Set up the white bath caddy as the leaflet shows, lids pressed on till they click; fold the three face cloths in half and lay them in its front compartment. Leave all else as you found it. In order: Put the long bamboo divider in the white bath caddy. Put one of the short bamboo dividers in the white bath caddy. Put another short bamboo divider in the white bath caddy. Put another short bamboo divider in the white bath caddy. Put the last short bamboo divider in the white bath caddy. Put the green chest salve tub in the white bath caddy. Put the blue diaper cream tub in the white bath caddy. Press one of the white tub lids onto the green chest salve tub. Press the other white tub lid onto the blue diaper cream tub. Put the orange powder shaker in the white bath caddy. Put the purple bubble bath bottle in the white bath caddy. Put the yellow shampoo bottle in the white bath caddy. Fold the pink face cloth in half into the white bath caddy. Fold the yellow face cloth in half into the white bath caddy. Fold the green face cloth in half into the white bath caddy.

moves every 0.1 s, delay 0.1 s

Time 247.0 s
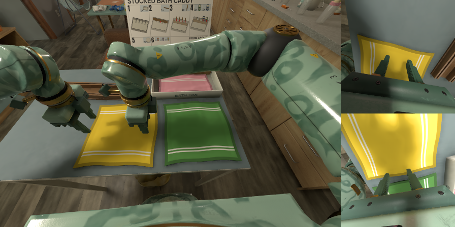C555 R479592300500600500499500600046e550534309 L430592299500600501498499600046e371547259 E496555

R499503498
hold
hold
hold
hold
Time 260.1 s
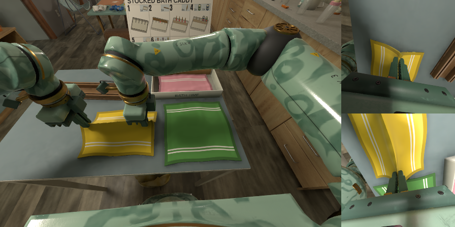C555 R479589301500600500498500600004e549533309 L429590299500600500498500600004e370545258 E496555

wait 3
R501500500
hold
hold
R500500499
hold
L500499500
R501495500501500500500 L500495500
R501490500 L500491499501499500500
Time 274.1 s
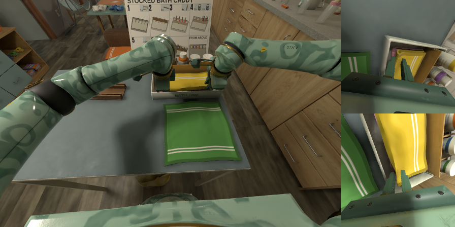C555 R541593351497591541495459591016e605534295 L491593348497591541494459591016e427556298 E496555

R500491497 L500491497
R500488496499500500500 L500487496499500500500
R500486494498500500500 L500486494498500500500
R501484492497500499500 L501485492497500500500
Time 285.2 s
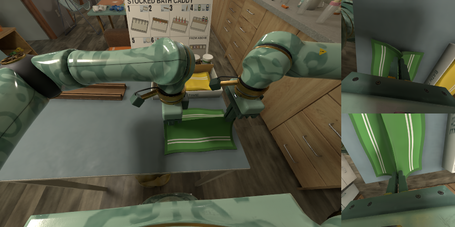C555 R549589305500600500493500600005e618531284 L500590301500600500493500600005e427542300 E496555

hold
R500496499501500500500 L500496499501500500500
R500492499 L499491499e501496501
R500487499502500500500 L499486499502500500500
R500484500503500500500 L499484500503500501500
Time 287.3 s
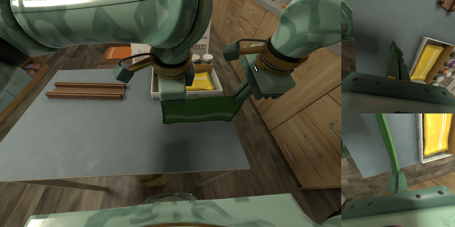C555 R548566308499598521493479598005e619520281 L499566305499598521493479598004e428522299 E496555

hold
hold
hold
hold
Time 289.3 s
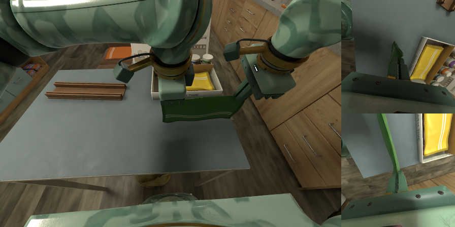C555 R548566308499598521493479598005e618520281 L499566305499598521493479598004e428522299 E496555

hold
hold
hold
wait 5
R499497505502500500500 L499497504501500500500
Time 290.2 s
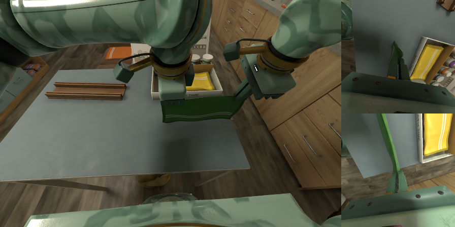C555 R548566308499598521493479598005e618520281 L499566305499598521493479598004e428522299 E496555

R499494511503500501500 L498494511502500501500
R498490517503501501500 L497491518504500501500
R497489522504501500500 L497489522505500500500
R496490525505500500500 L497490524505500500500e498505501
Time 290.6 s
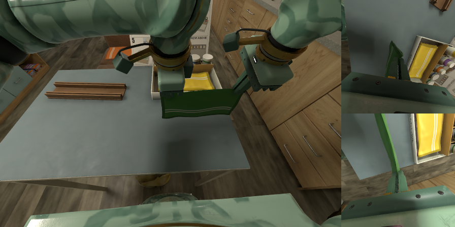C555 R548563314498597524494476597005e618519281 L498564311498597525493475597004e427521299 E496555

R496492525506500500500 L496492525505500501500
R496494525505501500500 L496495526505500501500
R495496526505500501500 L495495526505500500500
R494497526505500501500 L494496526505500500500
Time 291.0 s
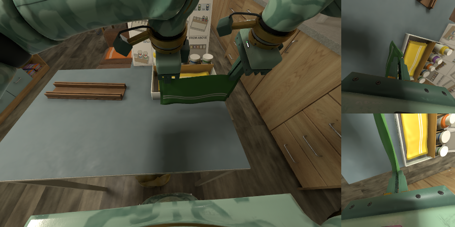C555 R546560327498595532494468595005e613518285 L496560324497595531493468595004e427523299 E496555

R494497525505500500500 L494497526505501500500
R494497526505500500500 L494498526505501500500
R494497526505500501500 L494497526505500500500e501513502
R494498526505501501500 L494497526504500500500
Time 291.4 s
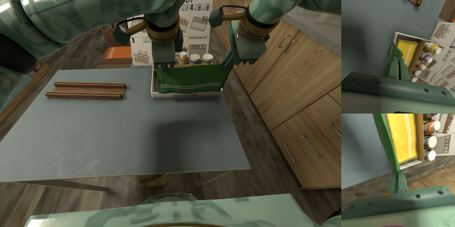C555 R543559339497593538494462592004e609518289 L493559335497593537494463593004e427528299 E496555

R494499526504501500500 L495498526504500500500
R495499526504500500500 L496499527505500500500
R497499526504500500500 L497499527505500500500
R498499526503500500500 L499499526
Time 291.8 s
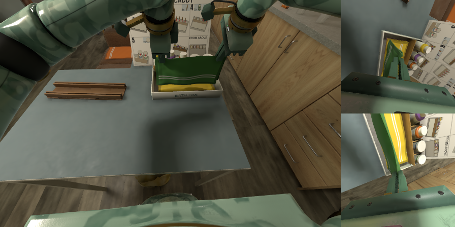C555 R541558351498591542495458590004e604518293 L491559348497591542494458591004e428532300 E496555

R498499526503500501500 L499499526503500500500
R497500526503500501500 L498499527503500500500
R498501526503500500500 L499500526503500500500
R498501526 L499501526503500500500
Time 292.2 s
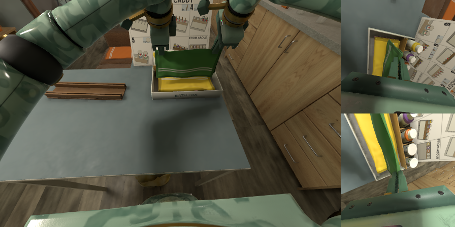C555 R540559363497589545495455589004e599519297 L490559359497590544494456589004e433535301 E496555

R498502525502500500500 L499502526503501500500
R498504524502500500500 L499503525503500500500
R498506524502500500500 L500505524
R499510521 L500510521
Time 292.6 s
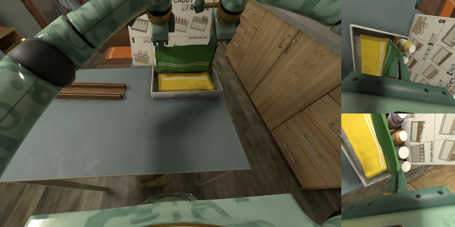C555 R539561374497589546495454588004e593521301 L490561371496589546494454589004e439536301 E496555

R499515517 L500514517
R499515511 L501515511
R500513505 L501512506
R500506501 L501506502
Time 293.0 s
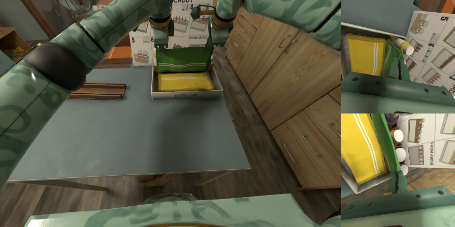C555 R539567379497588547495453588004e590525302 L489568376496588547494453588004e442539301 E496555

hold
hold
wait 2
R500499499501500501500
R500500498 L500500498
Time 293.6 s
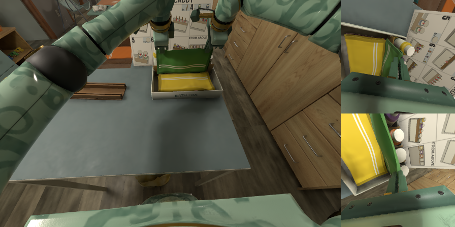C555 R539568380497588547495453588004e591525302 L490568376496588547494453588004e442539301 E496555

R500501496500500500500 L501501496
R501502493 L501503493500501500500
R502504489499500500500 L501505488499501499500
R501507485498499500500 L501507485498500499500
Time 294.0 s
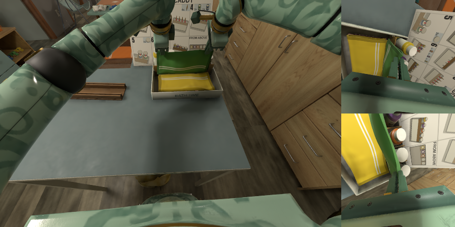C555 R540569377497588547495453588004e592526302 L490570374497588547495453588004e441540301 E496555

R500508484498499500500 L501508485498500500500
R501509486498500500500 L500510486498500500500
R501510487 L501510487
R501511487499500500500 L501510487499500500500
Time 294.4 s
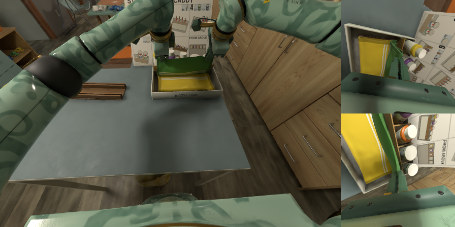C555 R540573371497590544495455589004e596527300 L490574368498590544494456589004e437543301 E496555

R501511487499500500500 L500511487
R501511487499500500500 L501511487499500500500
R500511487499500500500 L500511487498500500500
R500511488499500500500 L500511488
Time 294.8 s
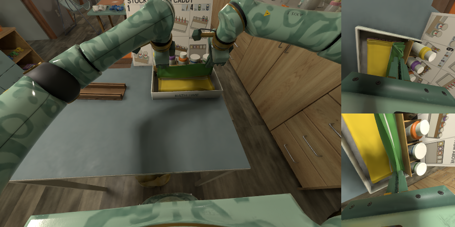C555 R540579365496590543495457590004e599529299 L491579362498590543494457590004e433548300 E496555

R501511488499500500500 L501511488
R501511488499500500500 L501512488499500500500
R501511488499500500500 L500512488
R500512488 L500512489
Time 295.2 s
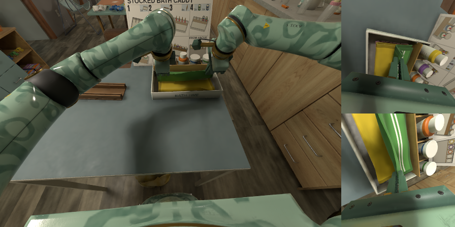C555 R540583361496591542495458591004e601531298 L491584358498591542494458591004e431550300 E496555

R500512489 L501512489e497511497
R501512489 L501511489499500500500e497511497
R501511489 L500511489
R500511489 L500511489
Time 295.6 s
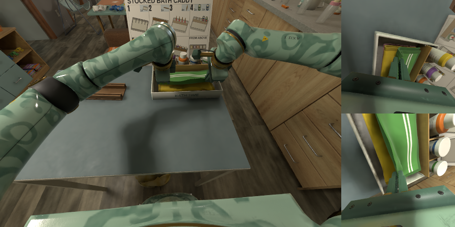C555 R541589355496591542495458591004e604534296 L491590352498591541494459591004e429556298 E496555

R500509491 L500508491
R500505493 L500506493
R500502496 L500503496
hold
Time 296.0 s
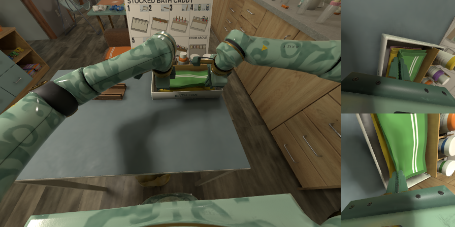C555 R541592353496591542495458591005e605536296 L491593350498591541494459591004e428557298 E496555

hold
R500499499 L500499499
R500498498499500499500 L500499497
R501498496 L500498496
R500499496499501499500 L500498496
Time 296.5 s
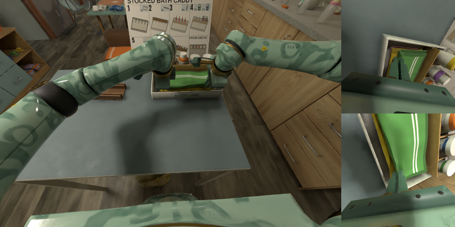C555 R541592352497591541494459591005e605535296 L491593349498591541494459591004e427557297 E496555

R500499497500501499511 L500499497500500500512
R500498498500500500500 L500499498
L500498498
R501498499
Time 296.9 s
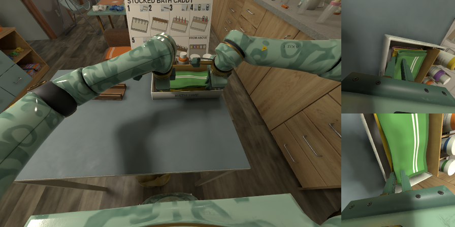C555 R541592351498591540495460591016e605535295 L491593348498591541494459591016e427557297 E496555

R500498499 L500499499
L500498499
R500498499
R500497498 L500497498
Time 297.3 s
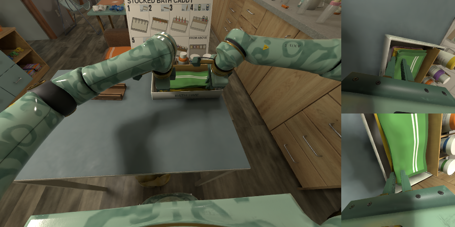C555 R541591351498592540495460591016e605535295 L491592348498591541494459591016e427557298 E496555

R500496498 L500496498
R500494497 L500494497
R500491496 L500491496
R500488495499500500500 L500488495499500500500
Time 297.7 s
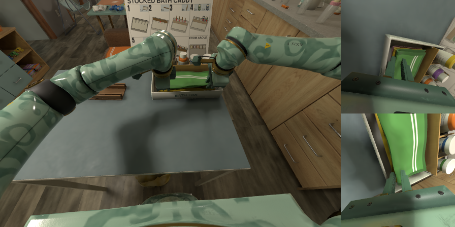C555 R541590350498592540495460591016e606534295 L491591347498591541494459591016e427556298 E496555

R500485493498500500503 L500485493498500500500
R501484491497500499500 L500484491496500500500
R501484491496500499505 L500484491496500500508
R500485489495500500500 L501485489496500500500
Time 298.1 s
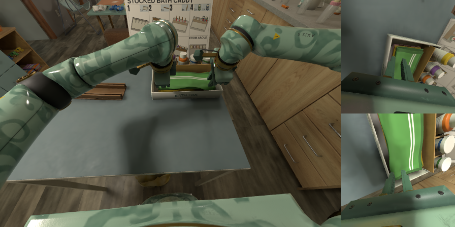C555 R541584347498592538495462592019e606530294 L491585344498592538494462592016e426551299 E496555

R500486489495500500500 L501486488495500500500
R501491492 L500491492
hold
hold
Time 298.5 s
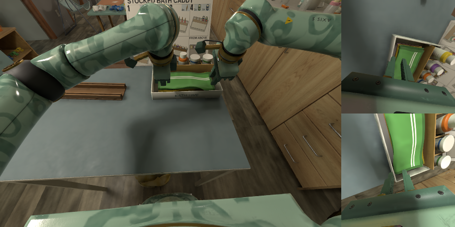C555 R541579343498595532494468594024e606527294 L492579340498594533494467594016e426545300 E496555

hold
hold
hold
R501497496499500500506 L494496495499500500506
R504494491499500500519 L488494490499500500519
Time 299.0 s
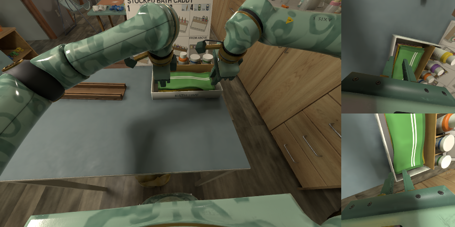C555 R541579343498595532494468594024e606527294 L492579340498594533494467594024e426545300 E496555

R506492485498500500500 L480491485498500500500
R508490482497500500512 L474489481497500500514
R509490481497500499500 L472489480496500500500e472491492
R509491480497500499513 L471490480496500500513
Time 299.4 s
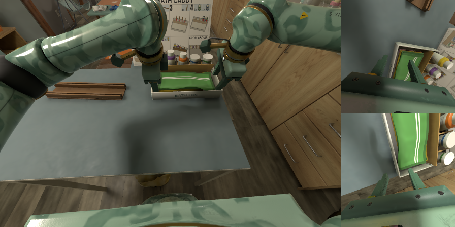C555 R544576338498596529495471595055e609525291 L484576334498595530494470595057e417541298 E496555

R510492481497500500500 L471491481496500500500
R510493481497500500508 L471492480496500500506
R510494481497500500500 L471494480
R510494481497500500507 L470494481497500501507
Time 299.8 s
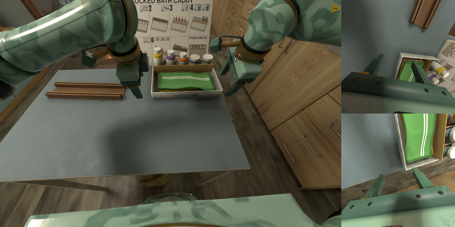C555 R548572329498597525494475597076e614524286 L471572326499597525494475597076e404538293 E496555

R510494480497500499500 L470494481497500501500
R511494480498500499507 L470495481497499500507e474498482
R512495481498500500500 L470496482497499500500
R512496481497500500507 L469496482497500500506
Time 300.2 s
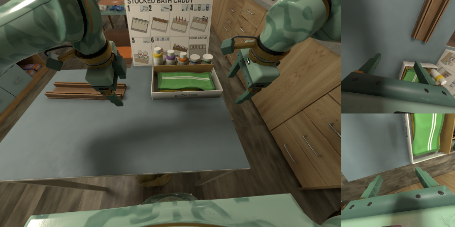C555 R553570320499598522494478597090e620523279 L457569317499598522494478597090e389536283 E496555

R512496481 L469496482497500500500
R511496481498500499503 L470497483498500500504
R510498484 L475498486498500501500
R507499489498500500500 L482499490
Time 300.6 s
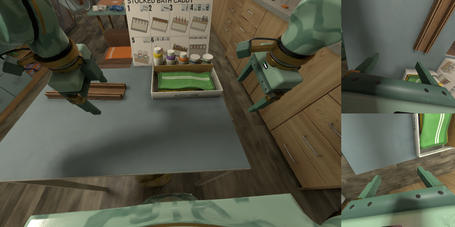C555 R558568312499598519494481598100e625524273 L443568309499598519494481598100e379535272 E496555

R504499495 L491499495499500500500
R501500498 L497500498
R500500499
hold
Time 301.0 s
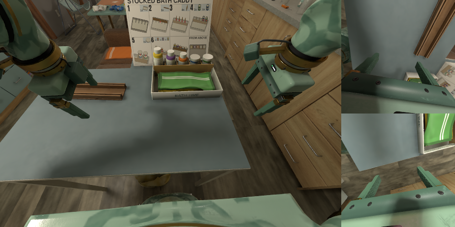C555 R560568310499598518494482598100e626524272 L440568307499598518494482598100e377535270 E496555

hold
hold
hold
hold
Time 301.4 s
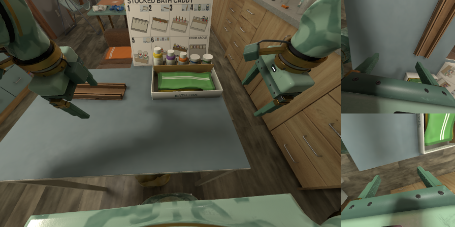C555 R560568310499598517494483598100e626524272 L440568308499598518494482598100e377535270 E496555

hold
hold
hold
hold
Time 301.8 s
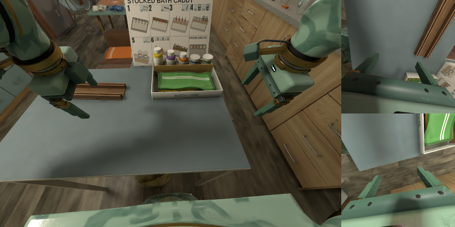C555 R560568310499598517494483598100e626524272 L440568308499598518494482598100e377535270 E496555

done
